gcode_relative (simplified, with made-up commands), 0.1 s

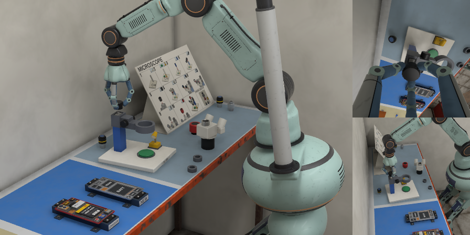R 532 -35 966, 1 0 -100, -93 36 0, 32, tips 0 -23 146, 20 11 146, -22 13 146. Base. Camera -305 1759 1683, 30 -88 -37, -95 -32 -1

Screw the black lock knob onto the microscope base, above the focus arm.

G91 G1 X-0.1 Y0.2 Z-1.9 A0.0 B0.0 C0.0 S16.8
